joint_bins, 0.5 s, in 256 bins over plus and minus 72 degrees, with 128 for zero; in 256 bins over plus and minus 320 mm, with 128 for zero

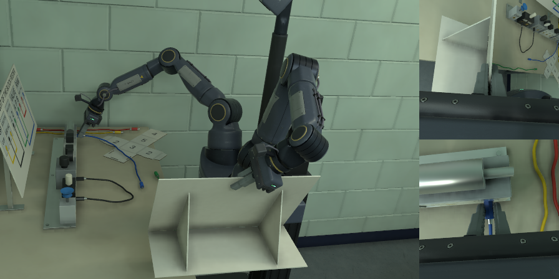R joints 46 52 30 70 136 -34 -7, 622 -477 895, 46 0 -89, 0 -100 0, 14. L joints 34 -7 -39 91 31 93 111, 241 487 1203, 56 -43 -71, -3 -87 50, 3. Torso joints 564. Base. Camera 612 1435 1788, -26 -87 -42, -96 24 10

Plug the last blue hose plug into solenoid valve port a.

129 126 129 130 129 127 127 78 128 128 128 128 128 128 128 1 128 128 128 128
